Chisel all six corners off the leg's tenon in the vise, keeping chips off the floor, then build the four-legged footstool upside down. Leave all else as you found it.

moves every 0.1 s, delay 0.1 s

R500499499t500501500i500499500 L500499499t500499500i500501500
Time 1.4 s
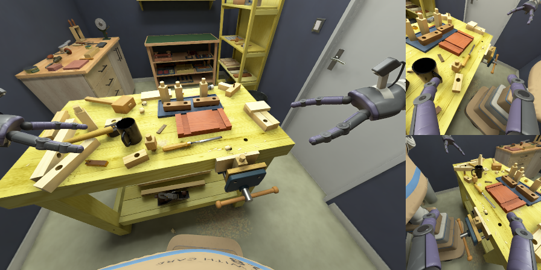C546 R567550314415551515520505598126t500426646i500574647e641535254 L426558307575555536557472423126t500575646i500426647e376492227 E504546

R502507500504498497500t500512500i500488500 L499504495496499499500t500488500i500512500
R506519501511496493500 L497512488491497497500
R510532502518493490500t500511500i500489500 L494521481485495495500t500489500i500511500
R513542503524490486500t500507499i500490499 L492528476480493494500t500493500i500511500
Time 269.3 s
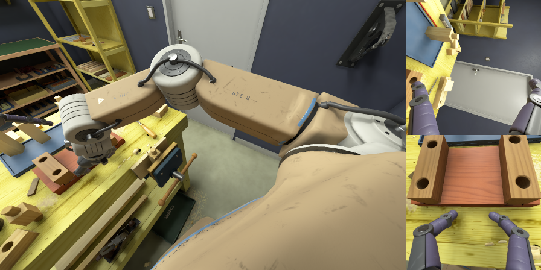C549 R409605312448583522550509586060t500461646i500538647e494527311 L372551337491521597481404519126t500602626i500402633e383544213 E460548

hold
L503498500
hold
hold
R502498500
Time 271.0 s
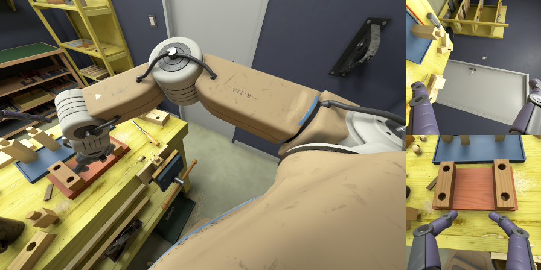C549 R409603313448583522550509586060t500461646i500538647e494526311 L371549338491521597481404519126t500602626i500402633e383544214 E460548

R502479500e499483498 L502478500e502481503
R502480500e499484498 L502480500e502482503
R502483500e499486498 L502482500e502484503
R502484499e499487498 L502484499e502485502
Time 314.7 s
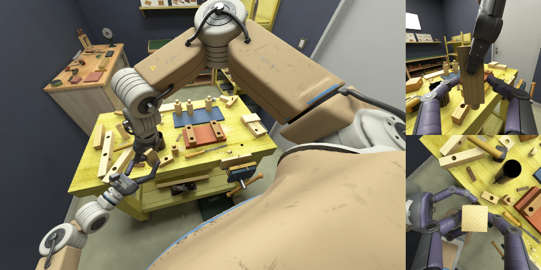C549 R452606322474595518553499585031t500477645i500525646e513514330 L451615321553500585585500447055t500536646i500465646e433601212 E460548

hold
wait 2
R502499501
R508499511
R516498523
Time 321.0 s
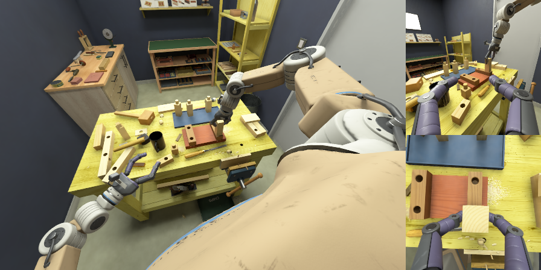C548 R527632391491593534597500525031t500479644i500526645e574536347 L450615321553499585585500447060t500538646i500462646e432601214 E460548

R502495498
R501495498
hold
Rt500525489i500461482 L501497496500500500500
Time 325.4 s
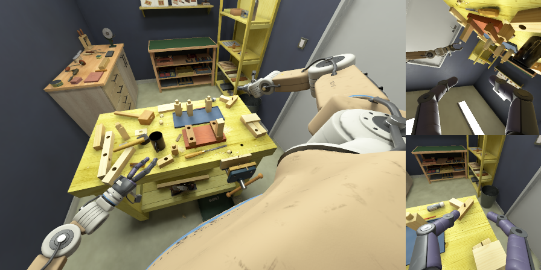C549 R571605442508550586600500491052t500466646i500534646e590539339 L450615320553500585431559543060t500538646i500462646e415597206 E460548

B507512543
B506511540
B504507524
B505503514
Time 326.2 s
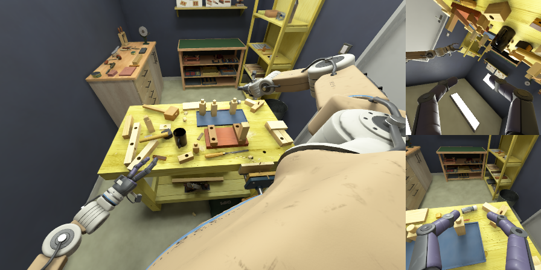C548 R570605443507550587600501491052t500466646i500534646e588539340 L450615321553500585431558543060t500538646i500462646e414597207 E460548

hold
hold
hold
hold
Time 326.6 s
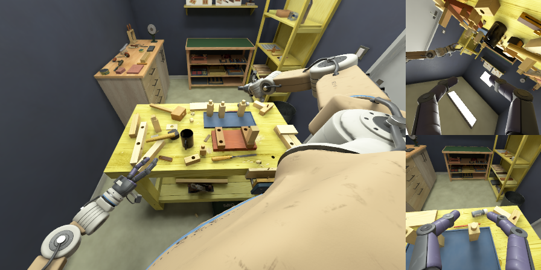C549 R572605441508550586600500491052t500466646i500534646e592538338 L451615320553500585431559543060t500538646i500462646e416597205 E460548

hold
hold
hold
hold
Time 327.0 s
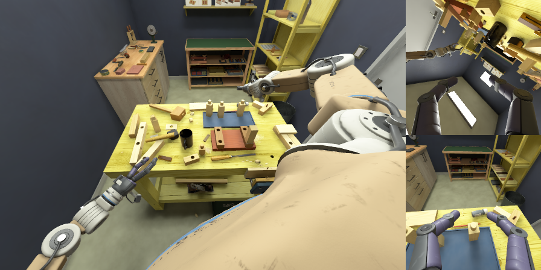C549 R570605442508550586600500491052t500466646i500534646e590539339 L450615320553500585431559543060t500538646i500462646e416597206 E460548

hold
hold
R499500499 L499498499
R499503498e499511500 Le499504502
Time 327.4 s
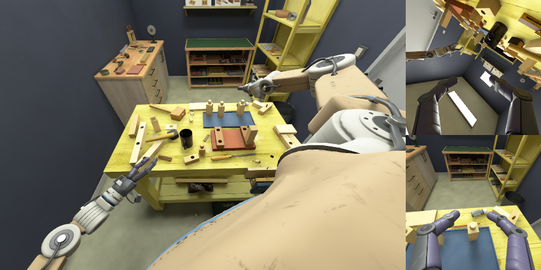C549 R571605442508550586600500491052t500466646i500534646e590539339 L450615320553500585431559543060t500538646i500462646e415597206 E460548

R500507498e502518498 Le498509500
R501511497e502522498 Le497513499
R500514498e501524499 Le496515499
R500516498e500525499 Le496517500
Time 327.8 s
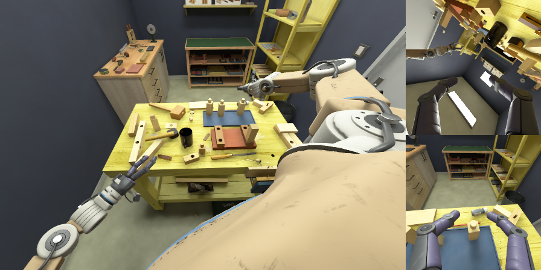C549 R571605442508550586600500491052t500466646i500534646e592541338 L450612320553500585431559543060t500538646i500462646e415597205 E460548

R500516498e500525499 Le496517500
R500514498e500523499 Le496515501
R500512498e499520500 Le497513502
R500509498e499517500 L500498498e498509502
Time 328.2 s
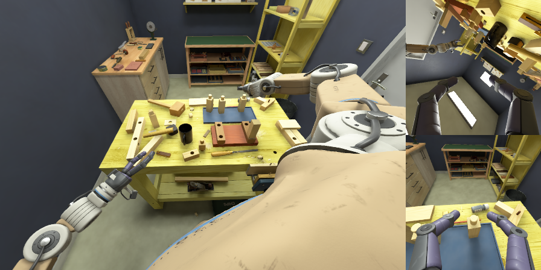C549 R571605442508550586600500491052t500466646i500534646e593543337 L450604320553500585431559543060t500538646i500462646e413596204 E460548

R500505498e499513500 Le499506502
Re499508500
hold
hold
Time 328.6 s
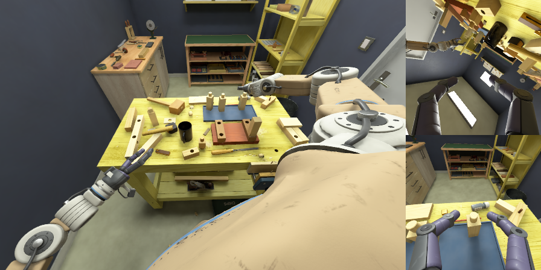C549 R571605442508550586600500491052t500466646i500534646e594545336 L450600320553500585431559543060t500538646i500462646e412596204 E460548

R499500499t500501500
R500509501t500505500i500496501
R501518504
R501521506t500505500i500495501
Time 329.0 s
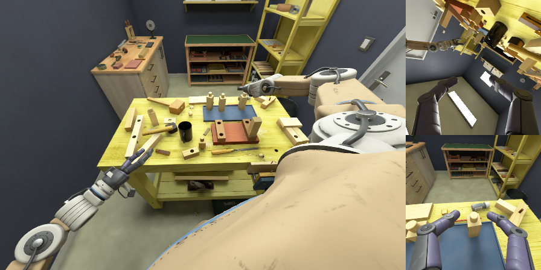C549 R571606443508550586600500491050t500467646i500534646e593546337 L450600320553500585431559543060t500538646i500462646e412596204 E460548

R501518507t500506500i500495500
R501514506t500506500i500494500
R501511505t500506500i500494500 L500499498
R500506502t500506500i500494500
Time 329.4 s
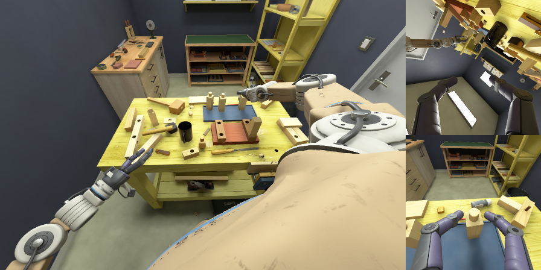C549 R572615446508550586600500491037t500474646i500528647e586551339 L450600320553500585431559543060t500538646i500462646e412596204 E460548

R500501499t500506500i500494500
Rt500506500i500494500
Rt500506500i500494500
Rt500506500i500494500
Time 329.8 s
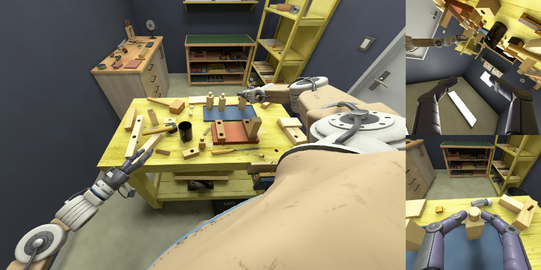C549 R572618447508550586600500491023t500481646i500521647e584553340 L450600320553500585431559543060t500538646i500462646e413596204 E460548

Rt500501500i500497500
Rt500510496i500484494
Rt500519490i500471485
Rt500527485i500462477
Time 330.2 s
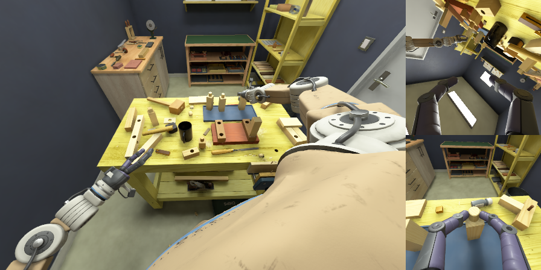C549 R572617447508550586600500491017t500484646i500518647e584553340 L450600320553500585431559543060t500538646i500462646e412596204 E460548

hold
Ri500462478
hold
R500497498
R500496498
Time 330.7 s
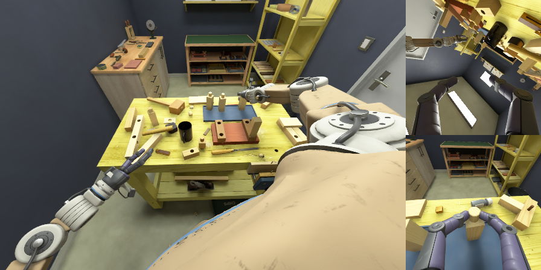C549 R572617447508550586600500491015t500486645i500517646e584553340 L450600320553500585431559543060t500538646i500462646e412596204 E460548

hold
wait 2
R500497498 L500499498
R500494498e496498501 Le501495503
R500489498e497494500 Le502490503
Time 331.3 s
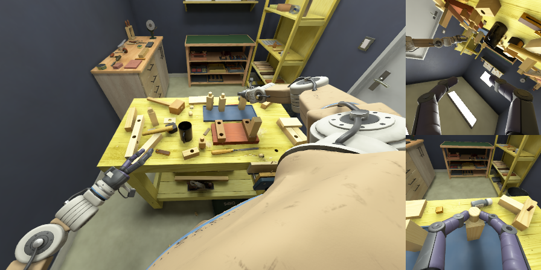C549 R572617447508550586600500491015t500486645i500517646e584553340 L450600320553500585431559543060t500538646i500462646e412596204 E460548

R500484497e497489500 L500499498e503486504
R500482497e497487501 Le504485504
R500479498e496484501 Le504483505
R499480498e496485501 Le504482505
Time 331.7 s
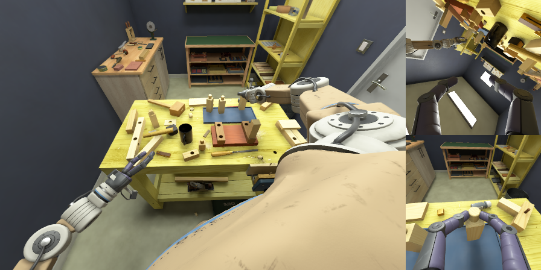C549 R572617447508550586600500491015t500486645i500517646e584553339 L450605320553500585431559543060t500538646i500462646e413596204 E460548

R499480498e496485501 Le505482506
R500483497e496487501 Le504484506
R500485498e497489501 L500498498e503487506
R500488498e497493501 Le502491505
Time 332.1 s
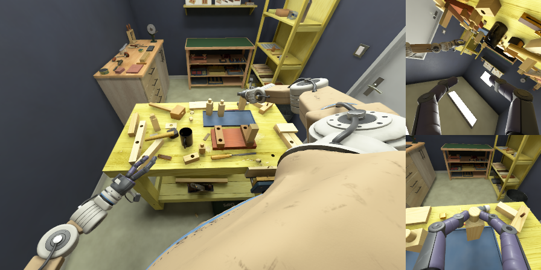C549 R572618447508550586600500491015t500486645i500517646e584554339 L450613320553500585431559543060t500538646i500462646e415597205 E460548

hold
hold
hold
R500496498
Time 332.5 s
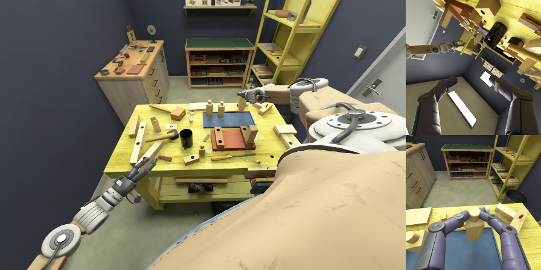C549 R572617447508550586600500491015t500486645i500517646e584554339 L450615320553500585431559543060t500538646i500462646e416597206 E460548

hold
R500496497
R499488492 L500498499
R498476486 L499498499500501500500
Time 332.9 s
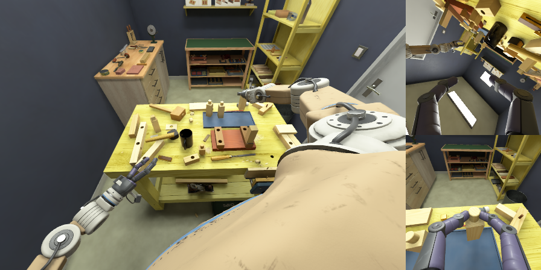C549 R572617447508550586600500491015t500486645i500517646e584554339 L450615320553500585431559543060t500538646i500462646e416597206 E460548

R495465478 L498498499500502500500
R490460471499499499500 L497498499500502500500
R479466466497497499500 L497498499500502500500
R468476464496495498500 L497498499500502500500
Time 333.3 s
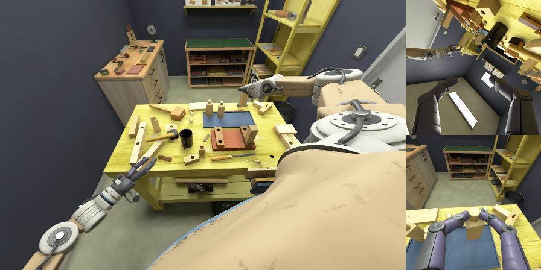C549 R568603437507550586600499492015t500486645i500517646e595545335 L449615321555500584432559544060t500538646i500462646e414596207 E460548

R461486464495494498500 L497499500500503500500
R458494465494494497500 L497498500500503500500
R456498466494494497500 L497498500500502500500
R455499465494494497500 L497498500500502500500
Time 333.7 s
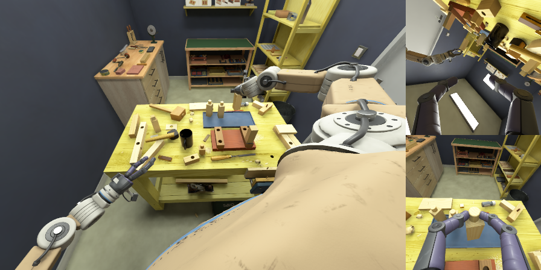C549 R552599423502556583600496501015t500486645i500517646e598541334 L448615321558500581434559547060t500538646i500462646e413594210 E460548

R455499464494494497500 L497499499500502500500
R455500465493494498500 L497498499500502500500
R455500465493494498500 L497498499500503500500
R455500465494494497500 L498498499500503500500
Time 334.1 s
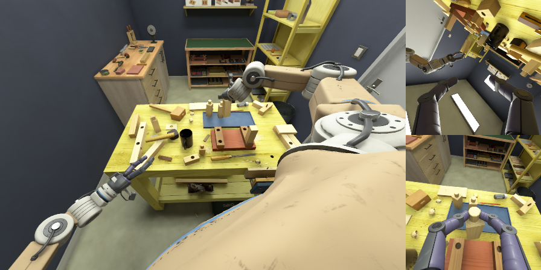C549 R533600409497563577599493510015t500486645i500517646e590543339 L447615322561500580436559549060t500538646i500462646e412592212 E460548

R457499466494495497500e456499517 L497498500500502500500
R457500466494495497500e451485516 L497499499500502500500
R455499465494494497500e449471515 L497498499500502500500
R456499465494494497500e447464511 L497498499500502500500
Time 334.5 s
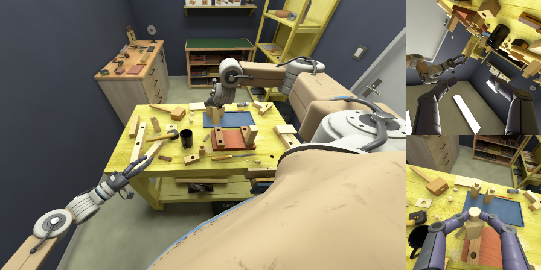C549 R515601394493569572598490520015t500486645i500517646e574542345 L446615322563500577438559551060t500538646i500462646e411590215 E460548

R458498466494495496500e446468504 L498498499500502500500
R458498465494495496500e446472499 L498498499500503500500
R458499465493494497500e449474494 L498498499500503500500
R457500465493494497500e450473489 L498498500500502501500
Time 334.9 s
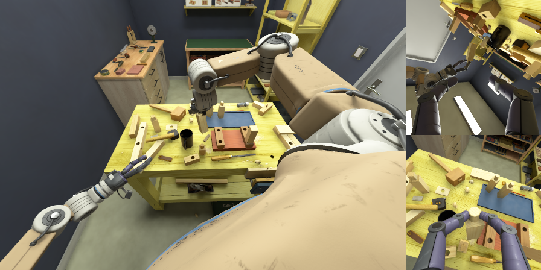C549 R497601380490575565595488528015t500486645i500517646e552529347 L445616322566500575440559553060t500538646i500462646e410587218 E460548

R456499465494494497500e449473484 L498498499500502501500
R457499465494494498500e452476480 L497498499501502500500
R458499465494494498500e456483478 L497499499500502500500
R458498466494494497500e460490478 L498498499500503500500
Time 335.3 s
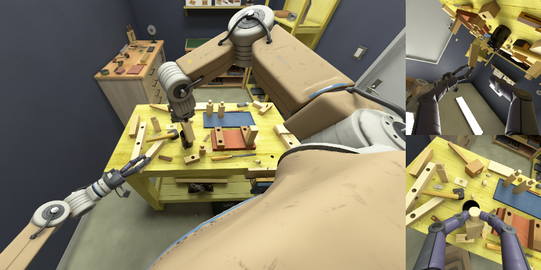C549 R479602366488581557592487538015t500486645i500517646e531517341 L444616323568500573441559555060t500538646i500462646e410584222 E460548

R458499465494494497500 L499497499500503500500
R458499464494493498500 L498497500500502500500
R459499464494493498500 L499498499500502500500
R461499464494494498500 L499497499500502500500
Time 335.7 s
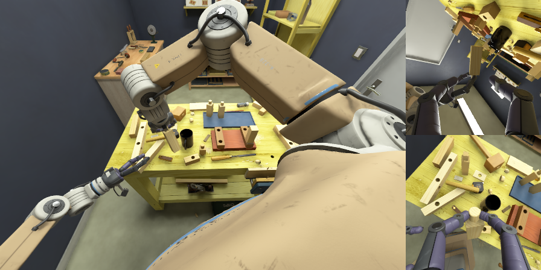C549 R460602351487586549587487547015t500486645i500517646e515515331 L443615324571500570443559558060t500538646i500462646e411581226 E460548

R467499468494495498500 L499498499500502500500
R476498476496496498500
R487498486498497499500 L501497499
hold
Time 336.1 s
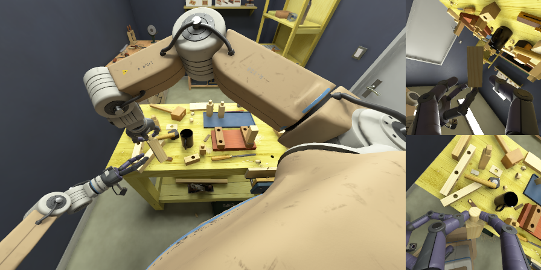C549 R447602339487590542583487554015t500486645i500517646e504517322 L442615324573500569445559559060t500538646i500462646e412578230 E460548

R501498498499499501500
L503498498
hold
hold
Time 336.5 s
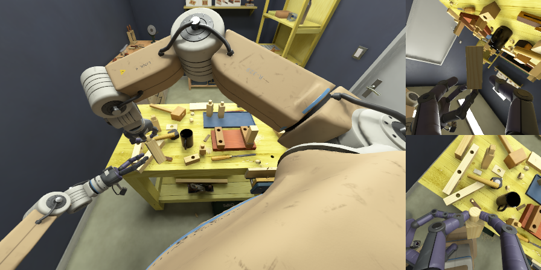C549 R446602339486590541583488555015t500486645i500517646e503517321 L442615324573500569445559559060t500538646i500462646e412578230 E460548

hold
R502499500
R503500501 L504497498
hold
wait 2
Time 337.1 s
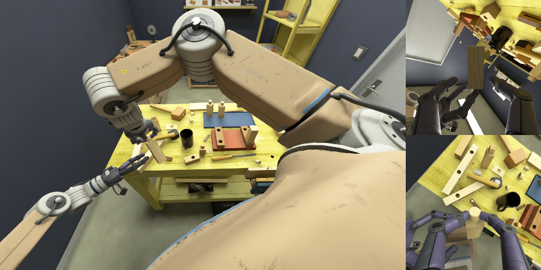C549 R447603339486590541583488555015t500486645i500517646e503517322 L442615324573500569445559559060t500538646i500462646e412579230 E460548

R497498493500501499500 Lt500495500i500505500
R491497488499501499500
R487497485499500499500e485500481 Lt500495500
R487498485499500499500e486497479 Lt500495500i500505500
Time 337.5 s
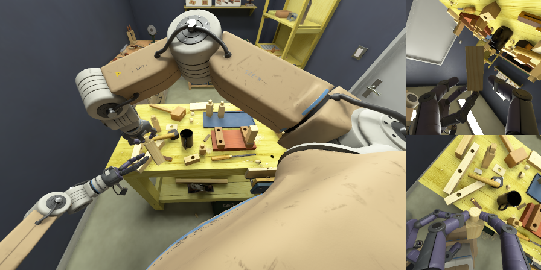C549 R445602337487591540583488554015t500486645i500517646e501517319 L442615324573500569445559559054t500535646i500465646e412579230 E460548

R488497485499500499500 Lt500495500i500505500
R490497487 Lt500495500i500505500
R494498492 Lt500495500i500505500
R499498497499500500500 Lt500495500i500505500
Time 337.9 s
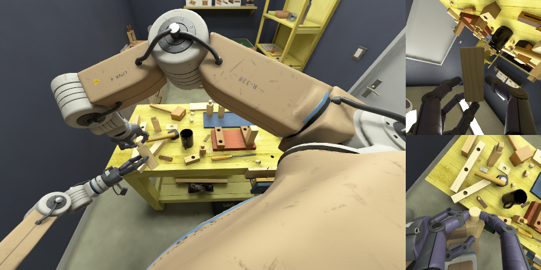C549 R439602331488591539583487555015t500486645i500517646e496517311 L443615324573500569445559559043t500530646i500470647e412579230 E460548

Lt500495500i500505500
Lt500495500i500505500
Lt500495498i500507498
Lt500486495i500522492
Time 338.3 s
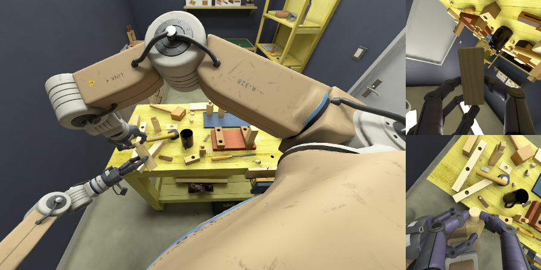C549 R438602331489592538583487555015t500486645i500517646e495517310 L442615324573500569445559559035t500525646i500473647e412579230 E460548

Lt500476490i500535484
Lt500474489i500538482
Lt500473489i500538482
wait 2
R503499500 Lt500474489
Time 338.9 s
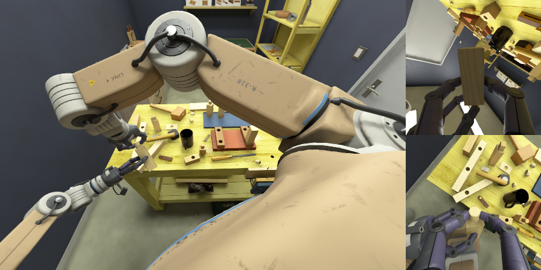C549 R438602330488592538583488555015t500486645i500517646e495517310 L443615324573500569445559559031t500523645i500475646e412579230 E460548

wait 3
Rt500513495i500479491
Rt500500501i500499500
Rt500498500i500502500
Rt500496500i500504500
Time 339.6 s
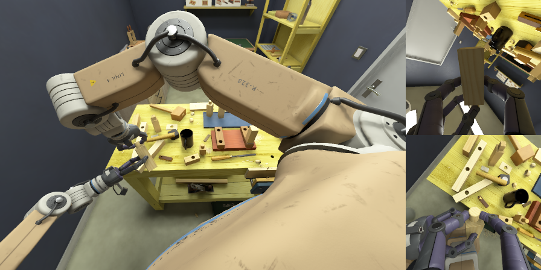C549 R438602331488592538583488555016t500485646i500518647e496517311 L443615324573500569445559559031t500523645i500476646e412579230 E460548

Rt500489499i500510499
Rt500475499i500522499
Rt500480500i500517500
Rt500488500
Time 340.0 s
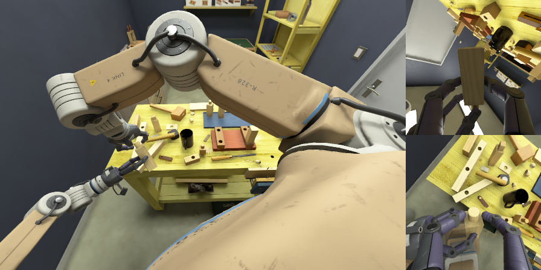C549 R438602331489592538583487555037t500473646i500527646e496517311 L442615324573500569445559559031t500523645i500475646e412579230 E460548

hold
hold
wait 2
R500491501500499500500
R496478505500498500500
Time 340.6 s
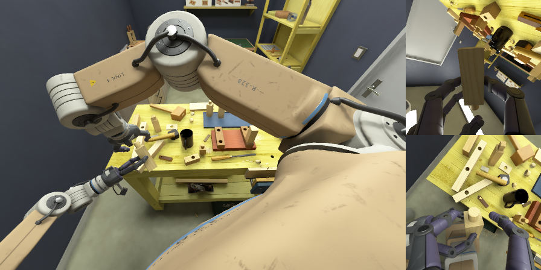C549 R438602331489592538583487555060t500461646i500538647e496517311 L442615324573500569445559559031t500523645i500475646e412579230 E460548

R499474503498492501500 L502498498495500496500
R509480493495482502500 L502498497488499488500
R519488486493475504500 L503497498479497479500
R523491483492473504500 L504497498471496471500
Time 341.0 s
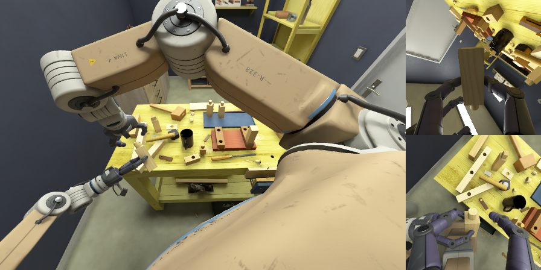C549 R438594331483593534575490566060t500461646i500538647e501511315 L443615324572499569449567554031t500523645i500475646e412579230 E460548

R518493486493479503500 L504497498468496467500
R509495492 L502498497467496466500
L501498497468496465500
L501497497469495464500
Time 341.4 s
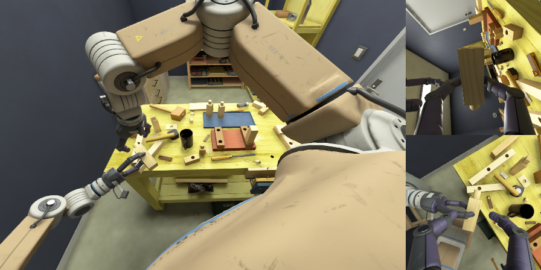C549 R444591325471594519553499585060t500461646i500538647e512506326 L442615324567500574487598512031t500523645i500475646e413582227 E460548

L502497497470495464500
L503497497470495463500
L503497498472496463500
L503497498472496462500
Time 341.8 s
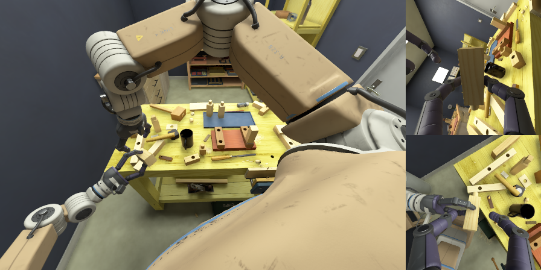C549 R444591325471594519553500585060t500461646i500538647e513506326 L443616324561500579540586469031t500523645i500475646e418588224 E460548

L502497498472496461500
L502497498474495462500
R501499499500499500500 L502497498477495466500
L501498498481497472500
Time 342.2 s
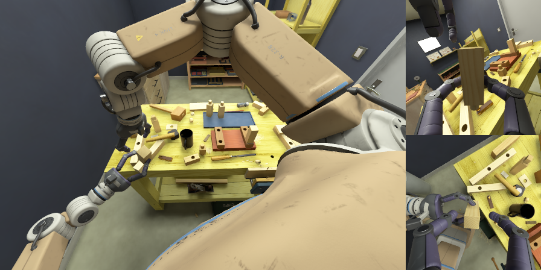C549 R444591325471594519553500585060t500461646i500538647e513507326 L443615324556499583578534448031t500523645i500475646e425594221 E460548

R501499499500500500500 L501498498488498482500
L501498499495499493500
hold
hold
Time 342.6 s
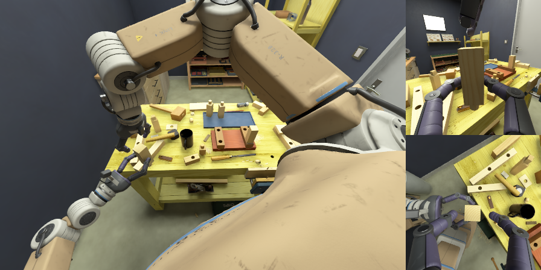C549 R444591325471594518553500585060t500461646i500538647e513507326 L443615324553500585585500447031t500523645i500475646e429596220 E460548

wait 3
R501498498 L501498499
R500498498
hold
L501498499
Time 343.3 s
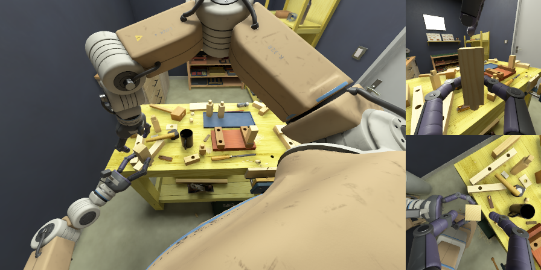C549 R444591325471594518553500585060t500461646i500538647e513507326 L443615324553500585585500447031t500523645i500475646e429596220 E460548

hold
R502501499t500505500i500495500
R502510498
R501520498t500505500i500495500
R501523499501500500500t500505500i500495500
